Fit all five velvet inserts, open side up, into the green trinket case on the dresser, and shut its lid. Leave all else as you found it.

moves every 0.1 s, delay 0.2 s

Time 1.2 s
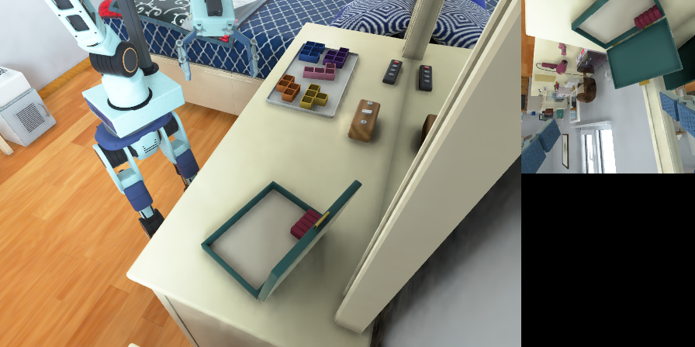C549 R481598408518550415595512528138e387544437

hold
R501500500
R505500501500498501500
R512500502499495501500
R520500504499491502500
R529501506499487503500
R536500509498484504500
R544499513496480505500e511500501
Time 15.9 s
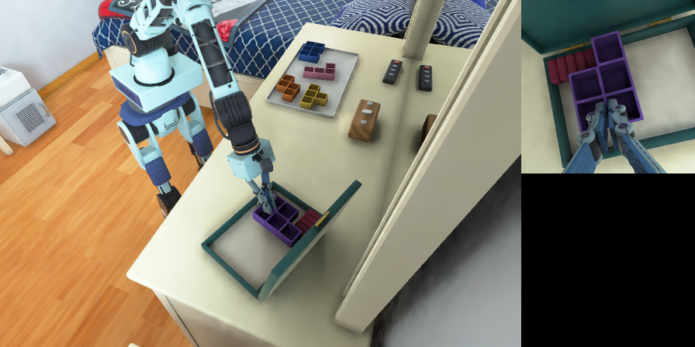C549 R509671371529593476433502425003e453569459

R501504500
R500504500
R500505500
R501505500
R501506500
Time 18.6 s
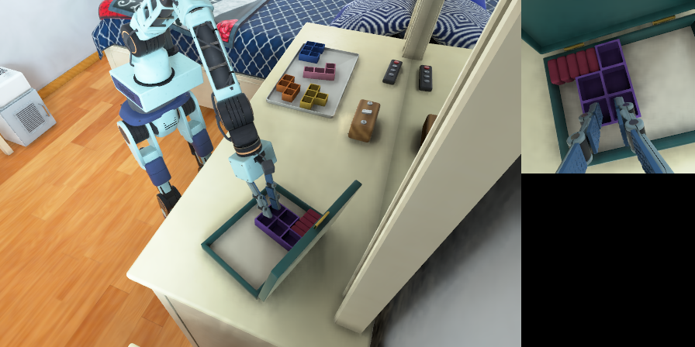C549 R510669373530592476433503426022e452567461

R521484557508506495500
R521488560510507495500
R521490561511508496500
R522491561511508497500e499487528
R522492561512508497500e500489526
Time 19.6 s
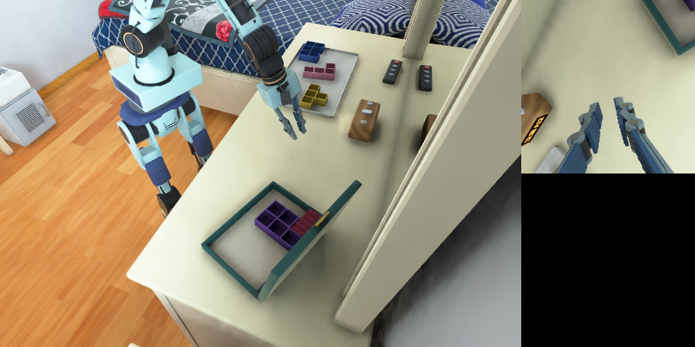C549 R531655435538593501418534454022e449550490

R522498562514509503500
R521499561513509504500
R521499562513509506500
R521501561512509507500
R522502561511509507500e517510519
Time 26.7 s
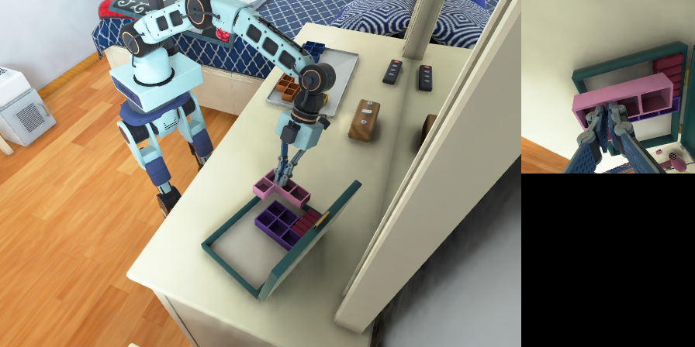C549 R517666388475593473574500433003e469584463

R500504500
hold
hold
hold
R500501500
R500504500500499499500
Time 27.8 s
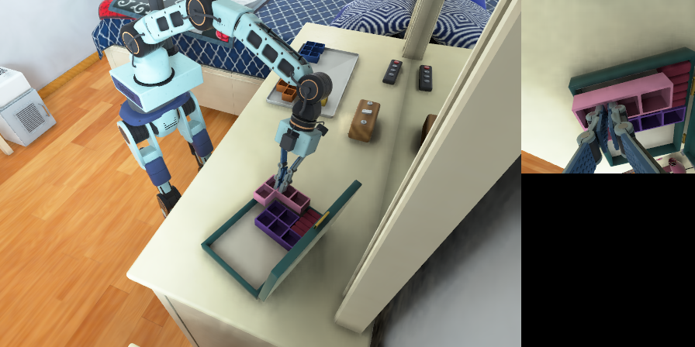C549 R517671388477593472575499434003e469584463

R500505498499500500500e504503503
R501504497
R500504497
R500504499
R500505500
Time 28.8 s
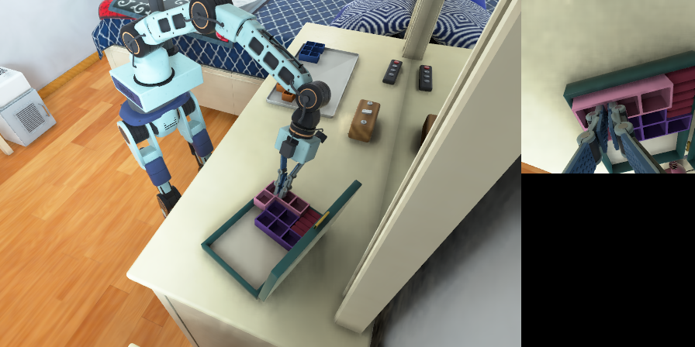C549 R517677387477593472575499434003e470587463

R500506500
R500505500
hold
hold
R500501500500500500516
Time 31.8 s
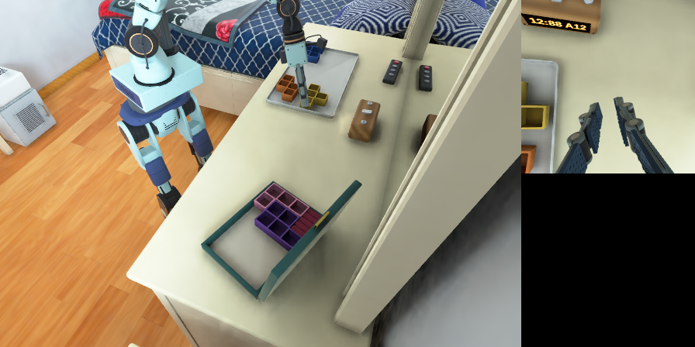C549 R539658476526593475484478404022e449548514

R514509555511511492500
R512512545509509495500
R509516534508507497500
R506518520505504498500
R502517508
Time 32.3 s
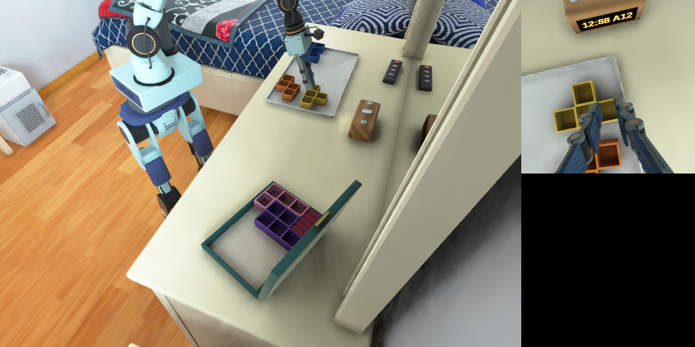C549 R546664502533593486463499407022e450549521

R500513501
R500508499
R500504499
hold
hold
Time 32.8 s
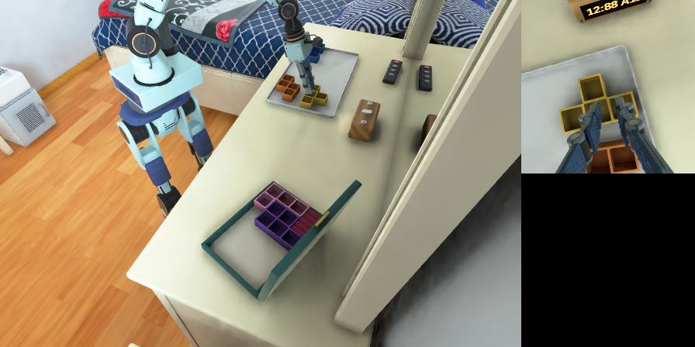C549 R546670504534593487462501408022e453551522

R499506501
R499512501
R500516501
R500516500
R500515500
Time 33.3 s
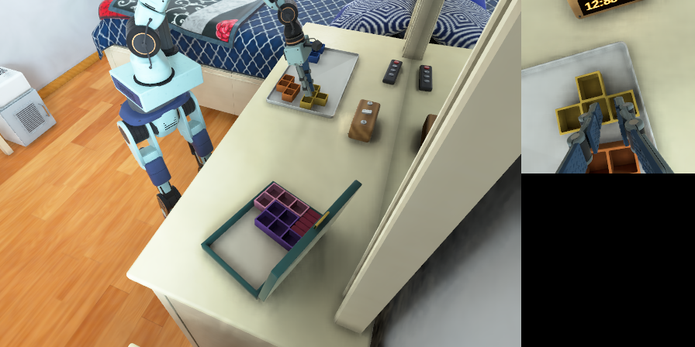C549 R546674504534593487462501408022e456553522

R500511500
R500508500
R500505500500500500478
hold
hold
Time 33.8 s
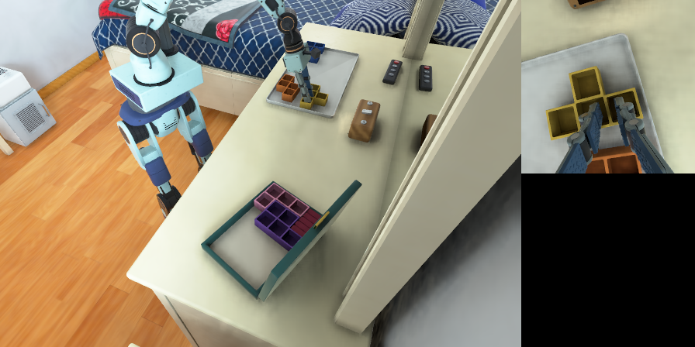C549 R546680504533593487462501408021e459555522

hold
hold
hold
R500499500
R500494500
R500488500
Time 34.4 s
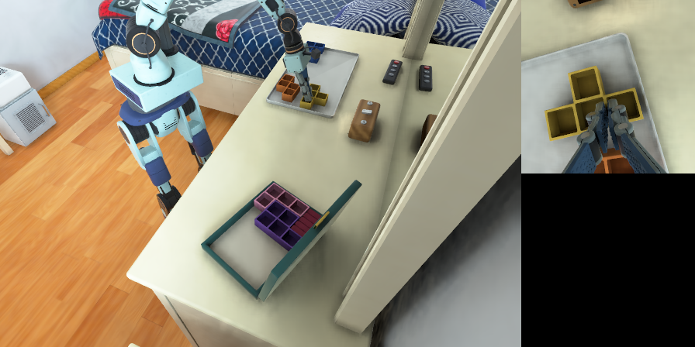C549 R546680504533593487462501408003e459555522

R500480500
R499474498
R495465488500501500500
R488461475500502500500
R480467459500503500500
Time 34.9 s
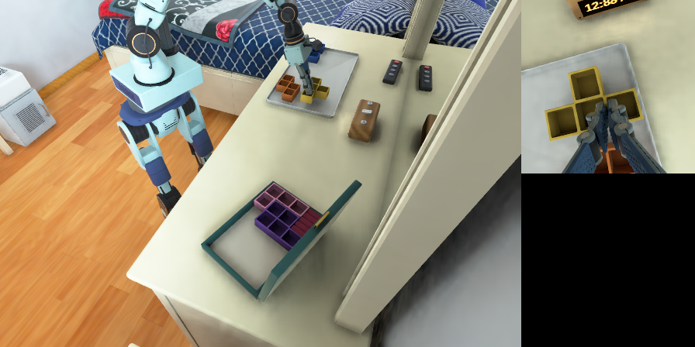C549 R546668502534593487462501408003e452550521

R476478447500503500500
R474486440500504501500e483490480
R473489439500504501500e486493482
R473491440499504500500
R473493440499505500500
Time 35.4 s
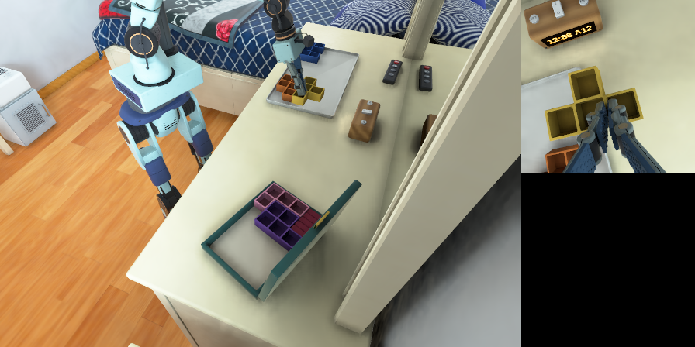C549 R534656475533593485456501410003e441543510

R473494440500505500500
R473495439500505500500
R473495438499505500500
R473497440499505500500
R473499440499505500500
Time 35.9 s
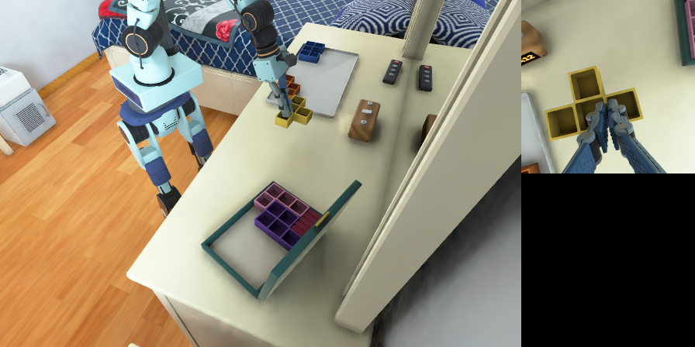C549 R519652441532593482449501414003e437542498

R473500440499505500500
R472501440500504500500
R472502440499504500500
R473504440499505500500
R473505440499505500500e508515470
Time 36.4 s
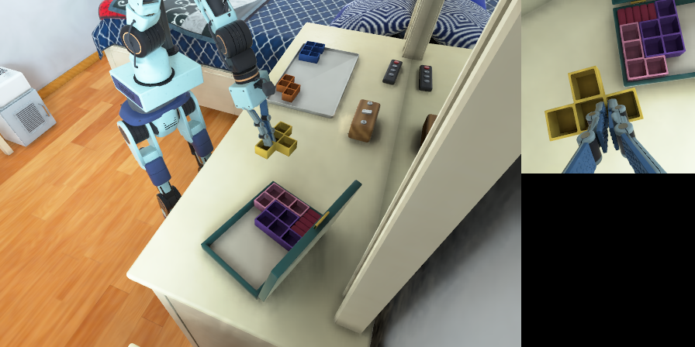C549 R505653408530593479442501419003e438546485

R473506439499504500500
R473507439499504500500
R474509443499504500500
R475513446499503500500
R481519457499502499500
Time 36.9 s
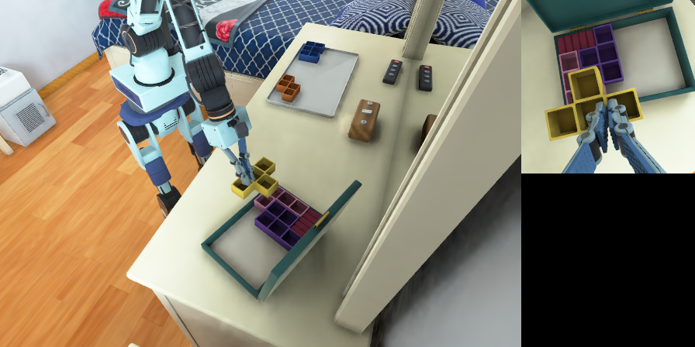C549 R491656376528593477436500423003e441556466

R487523470499502499500
R494522485
R498517496
R500512501
R501508501
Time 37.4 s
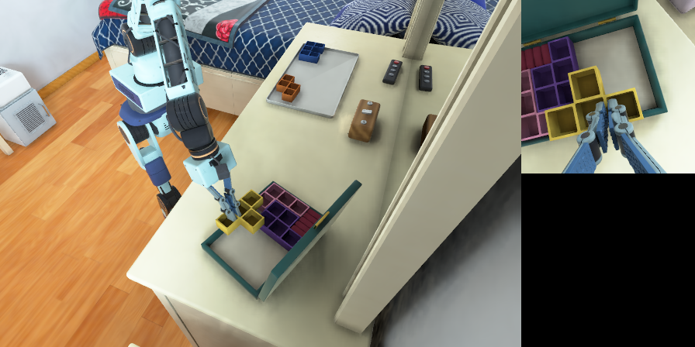C549 R485667362528593476434500425003e440565454

R501504500
hold
hold
hold
R500501500501500500500
R500504499
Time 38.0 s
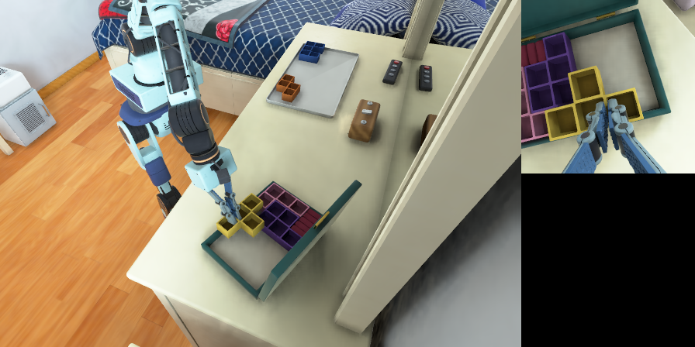C549 R486669362528593475434500425003e441565453

R500506499
R500506500
R501505501
R502504500
R503504499500499500500
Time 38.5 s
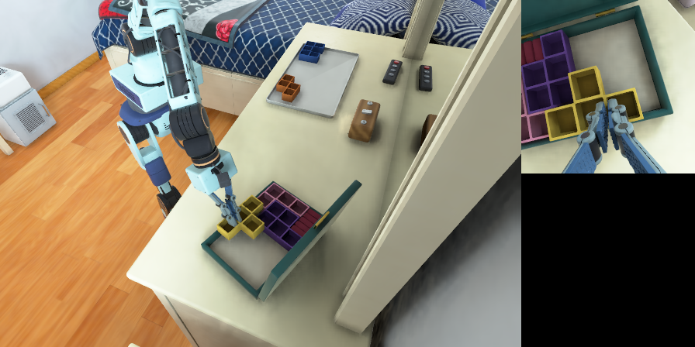C549 R486672362528593476434501425003e441567452

R502505499
R500505500
R499505501
R499505501
R500506501500501500500
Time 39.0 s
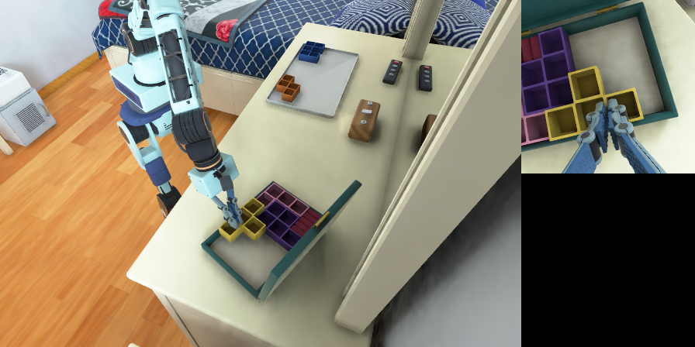C549 R486675361528593477434501425003e442568451

R500506502
R500505502
R500505501
R500505500
R500504500
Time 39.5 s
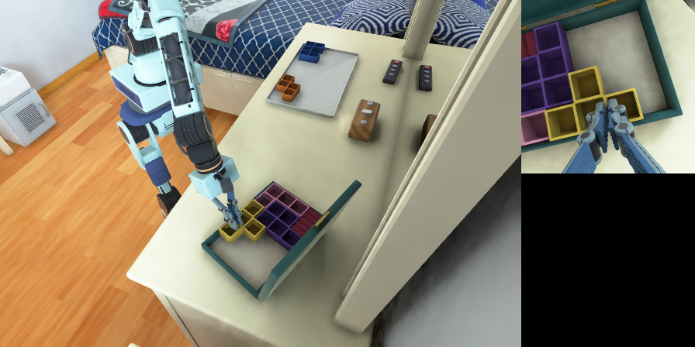C549 R486678362528593476434501425003e442569451

hold
hold
R500500500500500500516
hold
hold
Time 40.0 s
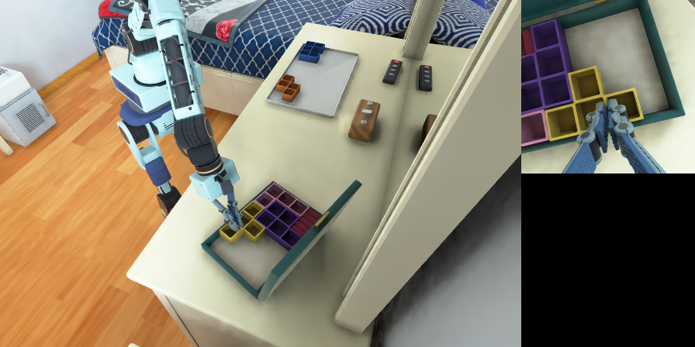C549 R486679362528593476434501425008e442569450

hold
R500499500
R500495500
R500489500
R500482501
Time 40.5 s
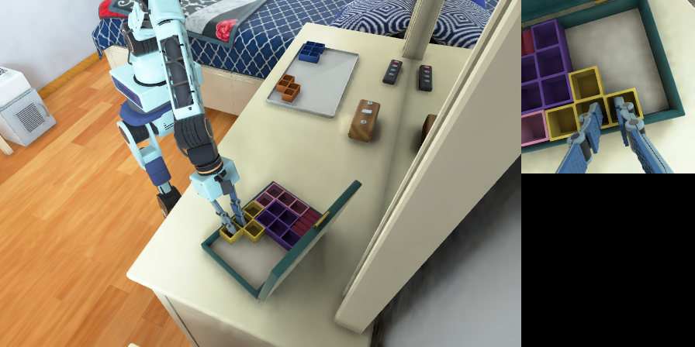C549 R486678362528593476434501425022e442569451

R501476505500499500500
R507472520500496500500e499481519
R512473537500493500500e498475528
R518477551500490500500e495472533
R519482557501488500500e492473533
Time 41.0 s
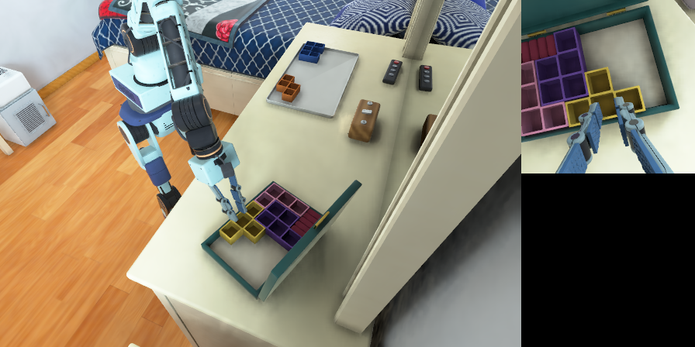C549 R489665370529593478438501422022e441560459

R520487560501487500500e491476532
R521489562501486500500
R522490563501485500500
R521491562501485500500
R520492561501484500500
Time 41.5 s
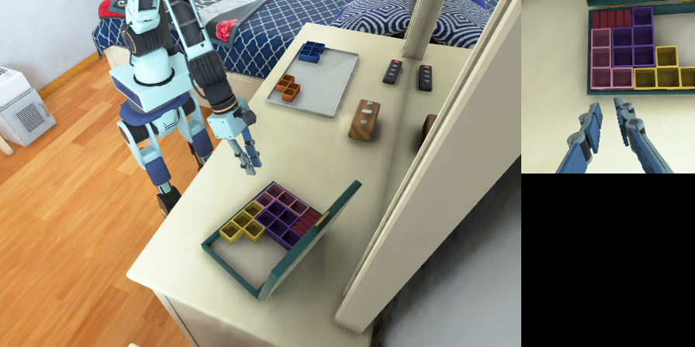C549 R499658403534593485459501409022e435547477

R521492562501483500500
R521493562501483501500
R521494562501483501500
R521495563501482500500
R520496562501482500500
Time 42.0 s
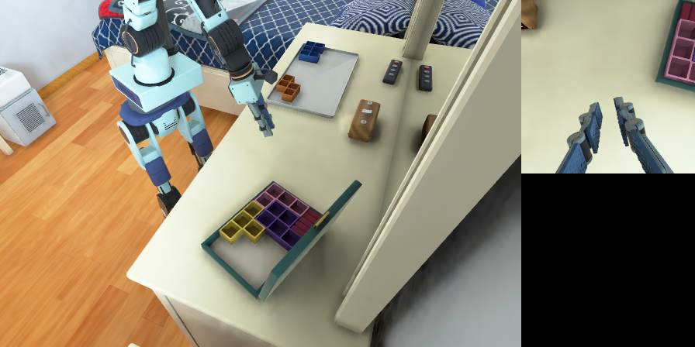C549 R510654437537593496488500401022e429541489

R521497562501481500500
R521497562501481500500
R521498563500481500500
R521499562500482499500
R521499564501481499500
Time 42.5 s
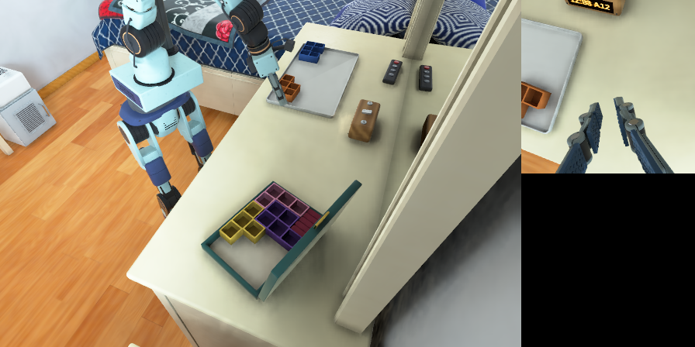C549 R520652471536593509523500403022e428540496

R520500562501482500500
R521501562501482500500
R521502562501482500500e519506509
R521503563501482499500
R521504563500482499500
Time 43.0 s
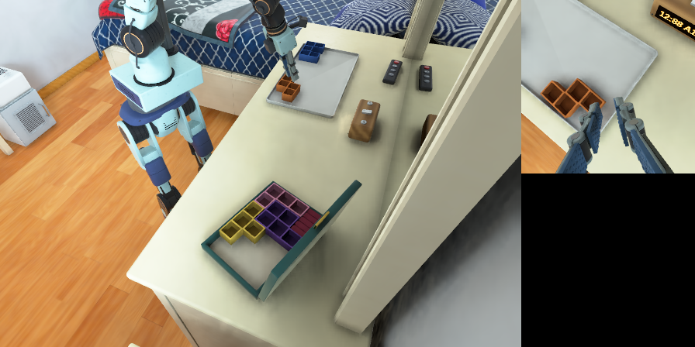C549 R531652505531593521554501416022e435541500

R520504562500483500500
R520505562501484500500
R521506562501485499500
R520507561501485499500
R520508562501485499500
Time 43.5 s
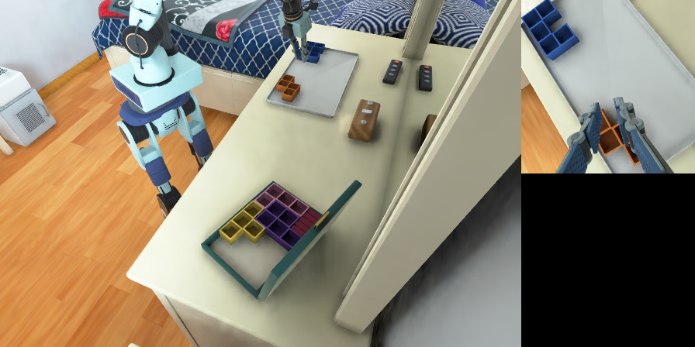C549 R541655539523593529577501437022e449548506

R521509562500487499500
R520510560500488499500
R518512556501489499500
R515514547501491499500
R512516536501494499500
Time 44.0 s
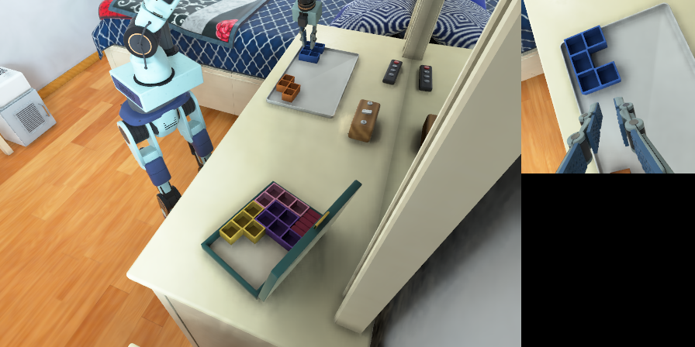C549 R551660572515593534591501458022e466561517

R507516521501497499500
R503515508
R501512501
R500508500500500500500
R500505500
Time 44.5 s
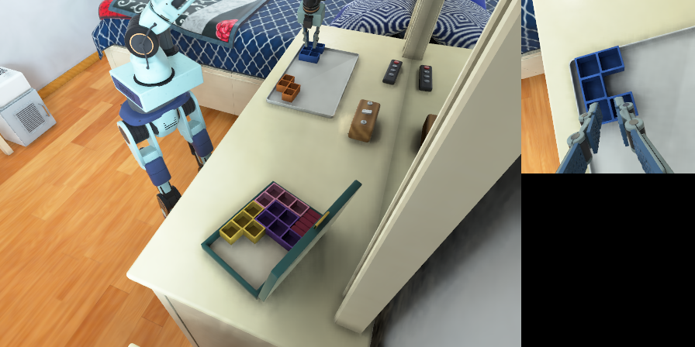C549 R554668583513592536593501463022e472569522

hold
hold
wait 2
R500506499
R499513499e501503504
R499517499e503504504
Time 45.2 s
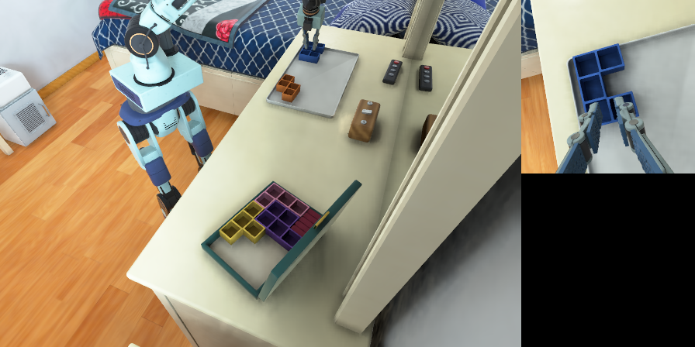C549 R554669583513593535593501463022e473570522

R500517501500500499500e505506502
R500515500
R500512500
R500507500
R500504500500500500478
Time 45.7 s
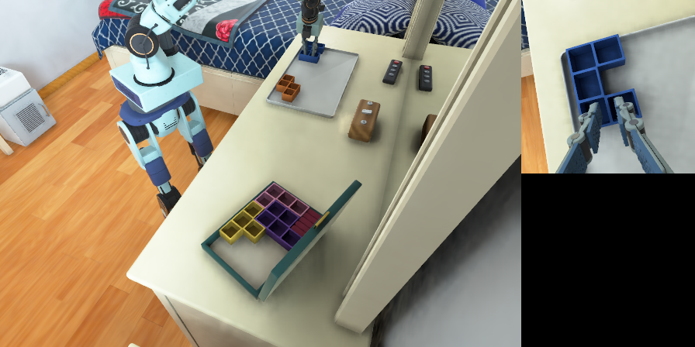C549 R554678582514593535593500463022e475573523

R500502500
hold
hold
hold
hold
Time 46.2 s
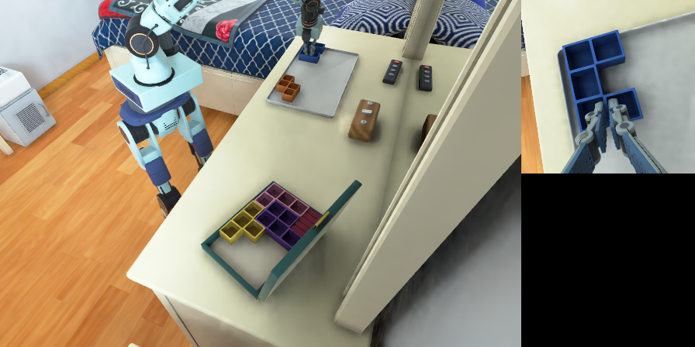C549 R554679582514592535593500463003e475573523

R500499500
R500495500
R500489500
R500482500
R500476499500501500500
R500467494500506500500
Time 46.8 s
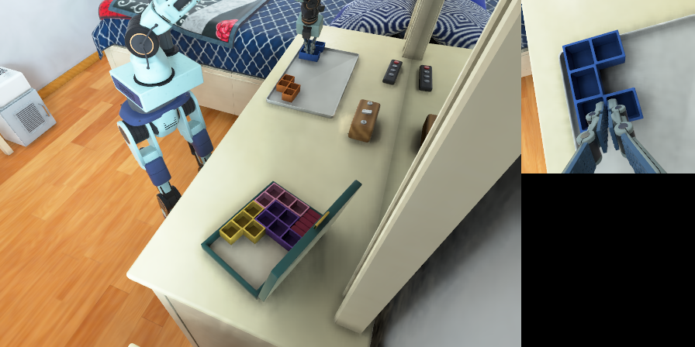C549 R554675582514593535593500463003e474571523

R499461486500512500500
R496465469500520500500
R496473453500528500500
R495483446500531500500
R495488446500533501500
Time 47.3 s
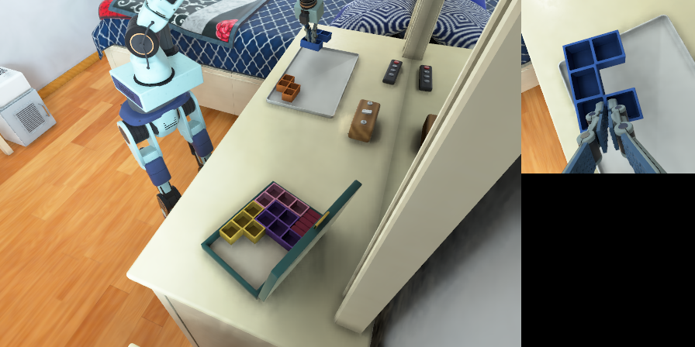C549 R553658570524592530578500438003e462558520

R495492448500533501500
R496493449499534500500
R495495449499534500500
R495496449499534500500
R495497448499534500500
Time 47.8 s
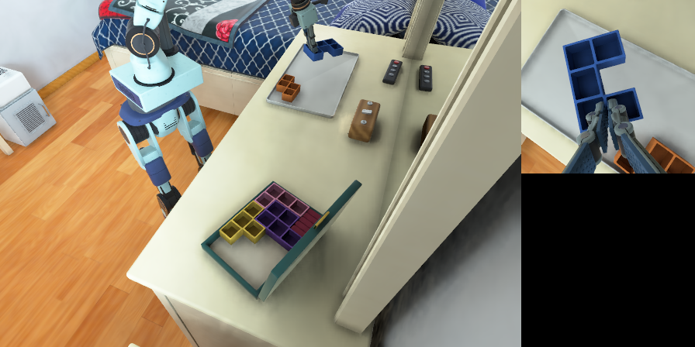C549 R551654541536592511527501404003e449548520

R495499447499533500500
R495500447500531500500
R495502448500529500500e502503509
R495502454499524500500e505504508
R496502464499518500500
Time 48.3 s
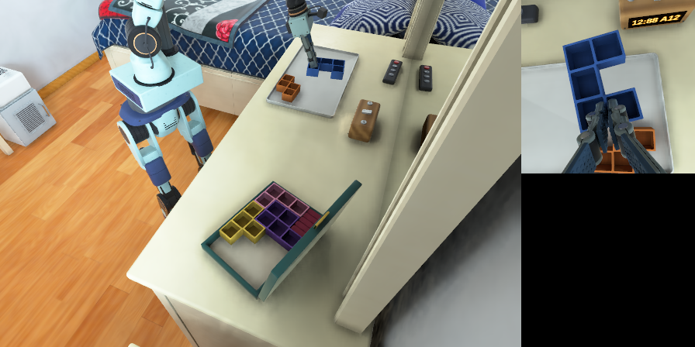C549 R549653513536593489468501405003e446548524

R497502473499512500500
R498502482500508500500
R499500489500505500500
R499500493
R499500496499501500500
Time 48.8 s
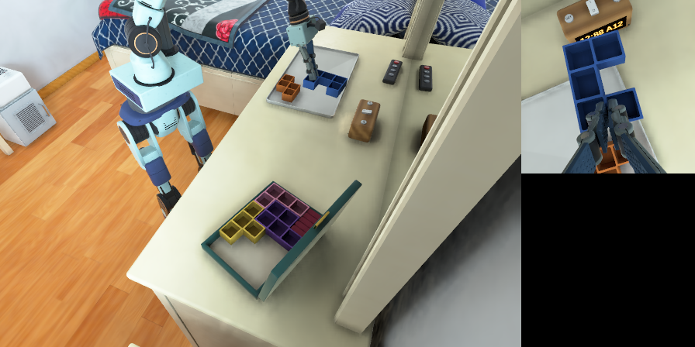C549 R547654500532593481448501414003e448549524

hold
hold
hold
B501499500
B502496500
B503491500
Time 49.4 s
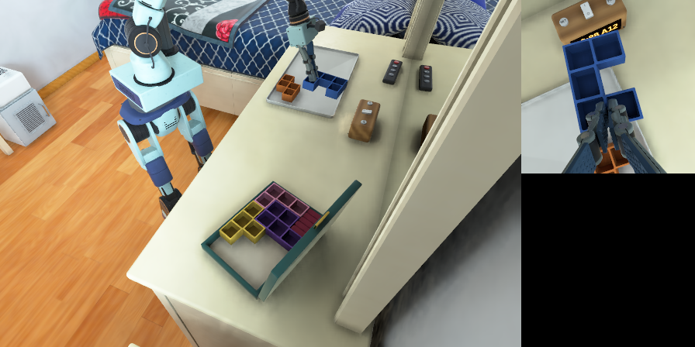C549 R547655498532593480447500415003e448549524

B505487500
B507482500
B509479500
B510475500
B511472500
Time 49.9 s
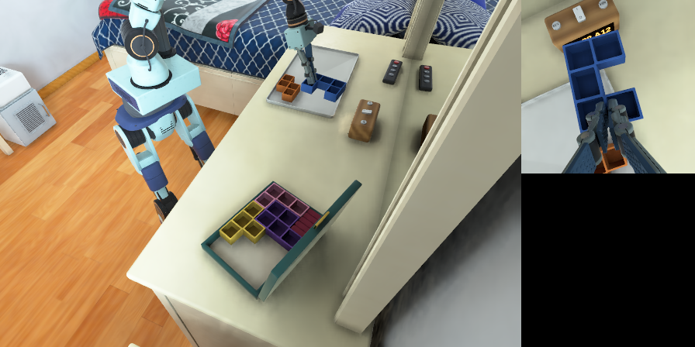C549 R545655492532593480447500415003e445549517

B513469499
B514467499
B515464500
B515463500
B515463500
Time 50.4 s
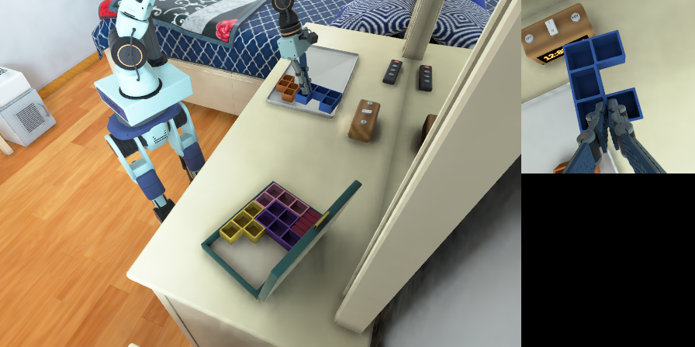C549 R538655475532593480447500415003e438549499

B515462500
B515462500
B515463500
B515465500
B514466499
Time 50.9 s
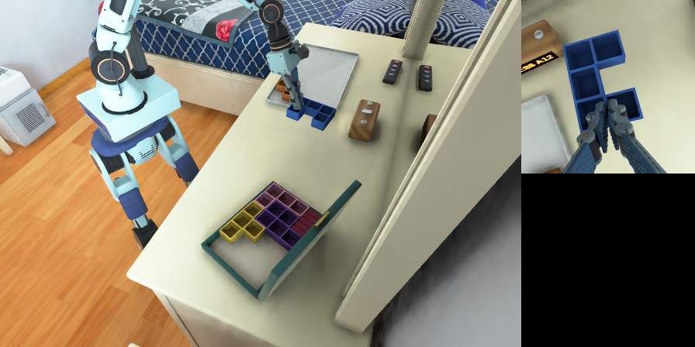C549 R529654455532593480447500415003e430549479

B513468499
B512471500
B510474500
B509478500
B507482500
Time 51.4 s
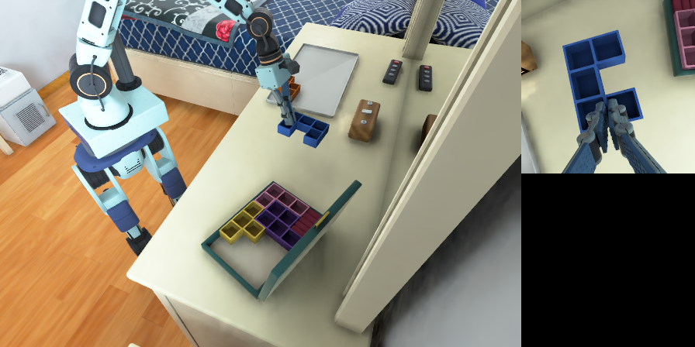C549 R522654437532593480447500415003e423549462

B506486500
B504490500
B502495500
hold
hold
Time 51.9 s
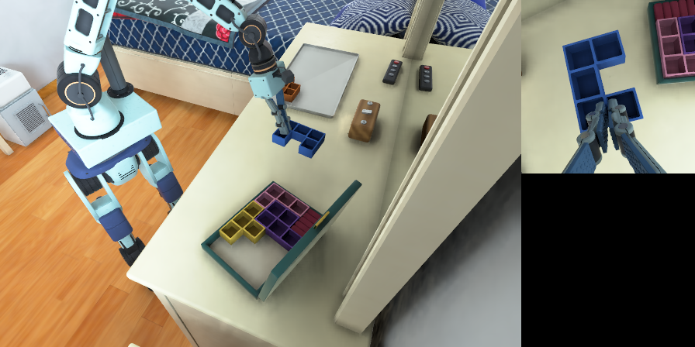C549 R519654429532593480447500415003e420549456

hold
hold
R498498488500505500500
R497497474500511500500
R496496460500518500500
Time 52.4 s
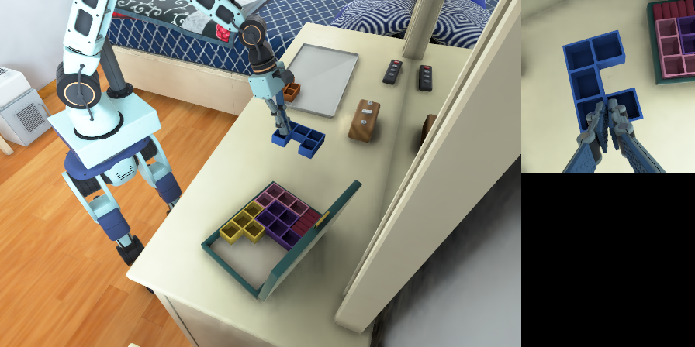C549 R519654429532593480447500415003e420549456

R495496451500524500500
R494495446499530500500
R493496443499534499500
R494497443499536499500
R494499445499536499500
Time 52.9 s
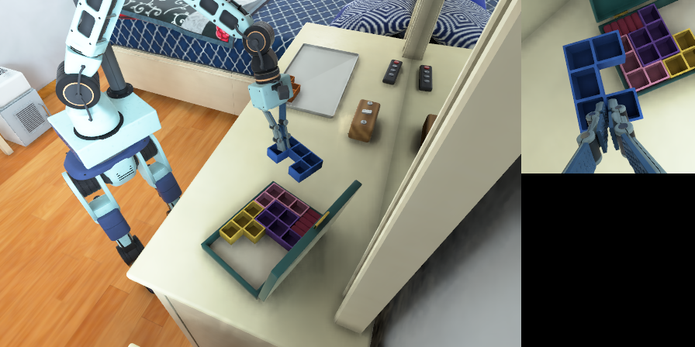C549 R517652405520593469416500446003e428554454

R494501447499536500500
R494503447499536500500
R494505446499536499500
R494507445499535499500
R494509443499534499500
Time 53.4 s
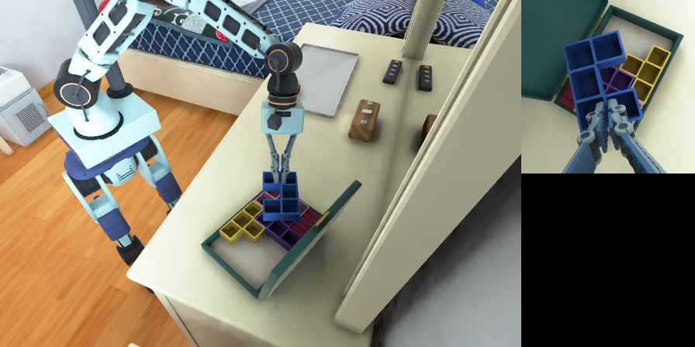C549 R514653375495593463401499512003e446571444

R495514445499531499500
R495521456499525499500
R497525471500517499500
R500522488500508499500
R501518497499502500500
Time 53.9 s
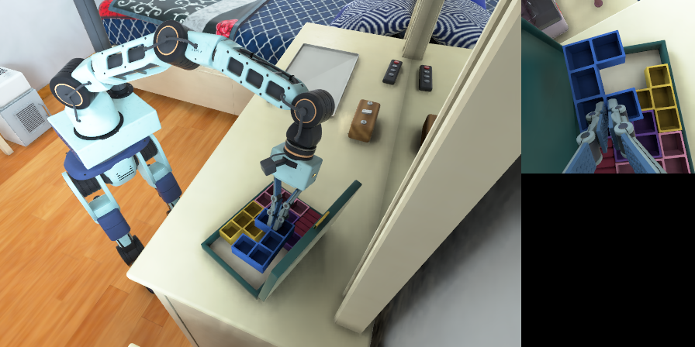C549 R511661348476593471423499563003e456595417

R501512501
R501508500
hold
hold
hold
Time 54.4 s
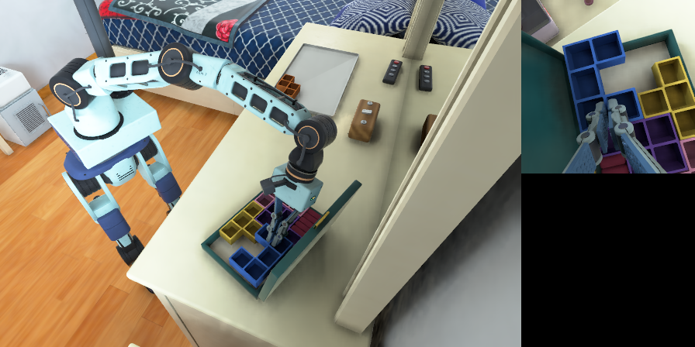C549 R511669346475593472426500567003e457598416

hold
R500500500
R500502502
R499504503
R500504503501500499500
R500504503
R499505502
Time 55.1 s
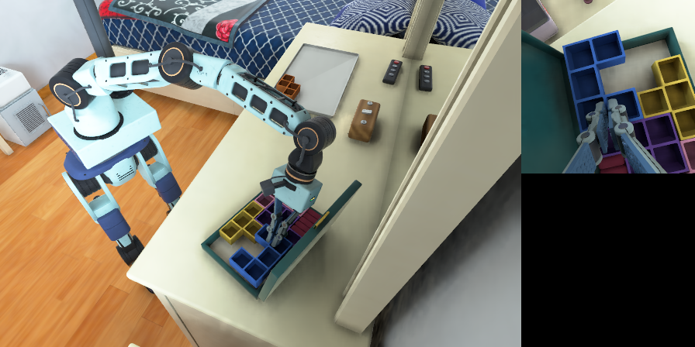C549 R511670347475593472425500567003e458598418

R500505501
R501505501
R500505502
R500504503
R500504502
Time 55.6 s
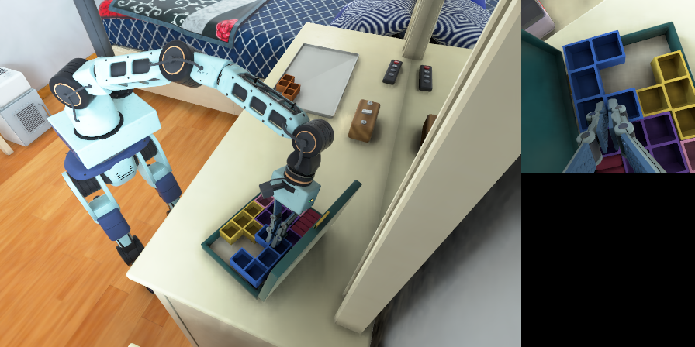C549 R511673348476593473425500567003e458598418

R500505501
R500505500
R501505499
R501505499
R500506499
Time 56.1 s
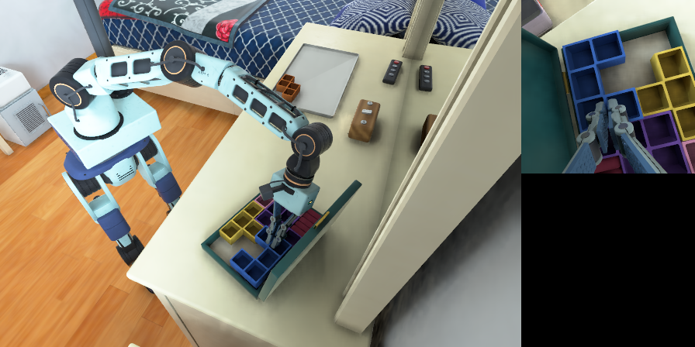C549 R511675348476593473425500567003e458599419

R500506500
R500506500
R500505500
R500503500
hold
